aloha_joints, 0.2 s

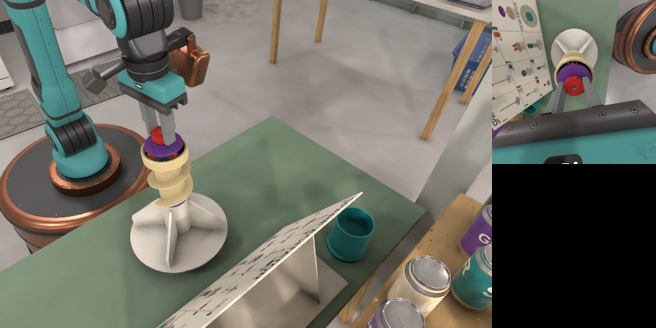R joints 13 6 86 0 88 -99, 702 -147 329, 0 0 -100, -100 7 0, 33. Base. Camera 1092 -475 724, -39 61 -69, 84 55 2
[0.224, 0.101, 1.500, 0.001, 1.535, -1.725, 0.30, 0.000, 0.000, 0.000]

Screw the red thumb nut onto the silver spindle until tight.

[0.222, 0.104, 1.498, 0.000, 1.536, -1.068, 0.27, 0.000, 0.000, 0.000]
